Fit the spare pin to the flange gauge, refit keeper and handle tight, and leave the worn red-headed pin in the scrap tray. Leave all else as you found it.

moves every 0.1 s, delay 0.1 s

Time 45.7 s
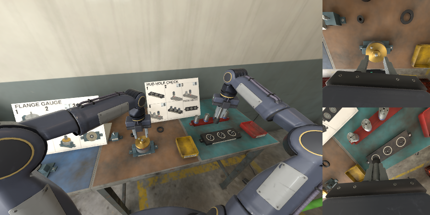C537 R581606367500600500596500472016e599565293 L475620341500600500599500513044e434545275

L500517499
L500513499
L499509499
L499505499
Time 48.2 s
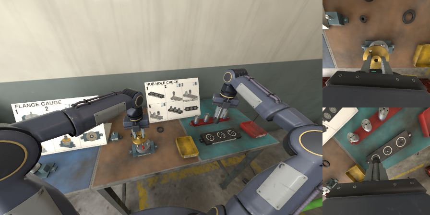C537 R581606367500600500596500472016e599565293 L471617339500600500599500514029e432544272

L449504478
L450506478
L455516481
L462527484
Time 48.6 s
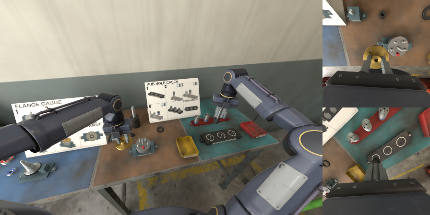C537 R581606367500600500596500472016e599565293 L451618331500600500599500513029e424543259

L475538489
L488544494
L496542497
L499533499
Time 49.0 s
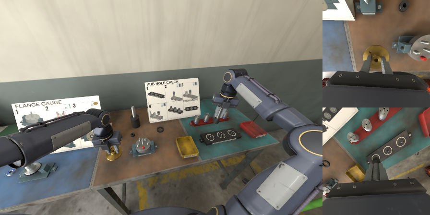C537 R581606367500600500596500472016e599565293 L440634326500600500599500513029e422544257

L500523499
L500516499
L500507499
hold
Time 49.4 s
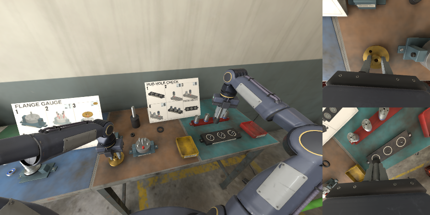C537 R581606367500600500596500472016e599565293 L440646326500600500599500513029e423544263

hold
L499500499500500500513
hold
hold
hold
